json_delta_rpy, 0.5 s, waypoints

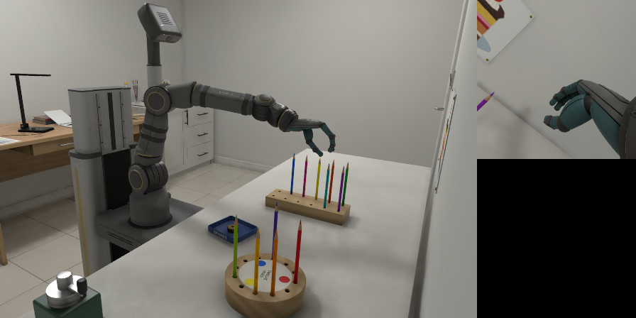R 601 144 1025, 55 -1 -83, 83 -4 55, 20, tips 13 23 104, 20 56 105, 5 56 105. Base. Camera 891 -728 1252, -52 80 -28, 83 55 3

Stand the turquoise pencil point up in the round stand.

{"arm": {"position": {"x": -19.6, "y": 94.3, "z": -26.8}, "rotation": {"roll": -0.6, "pitch": 3.0, "yaw": 6.0}, "grip": 0.25, "index": {"index_x": 0.5, "index_y": -0.2, "index_z": 0.0}, "middle": {"middle_x": -0.1, "middle_y": -0.3, "middle_z": 0.0}}, "base": {"forward": -0.1, "left": 0.0, "turn_left": 0.0}}
